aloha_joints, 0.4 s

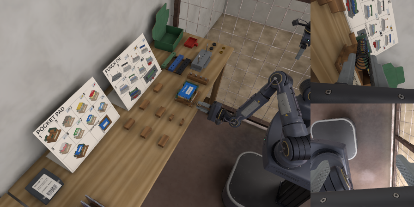R joints -13 -29 -5 105 -23 106 2, 201 -326 353, 0 0 -100, 0 -100 0, 110. L joints -59 91 -49 112 38 -67 -83, 583 67 67, 100 0 0, 0 -38 92, 21. Torso joints 495. Base. Camera 342 1005 1196, 32 -55 -77, -86 -50 0
[-1.024, 1.593, -0.855, 1.957, 0.667, -1.164, -1.453, 0.19, -0.219, -0.506, -0.087, 1.829, -0.405, 1.849, 0.038, 1.00, 0.495, 0.000, 0.000, 0.000]

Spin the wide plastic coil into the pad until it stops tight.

[-1.185, 1.819, -1.046, 1.953, 0.720, -0.966, -2.028, 0.18, -0.219, -0.506, -0.086, 1.829, -0.405, 1.849, 0.039, 1.00, 0.495, 0.000, 0.000, 0.000]
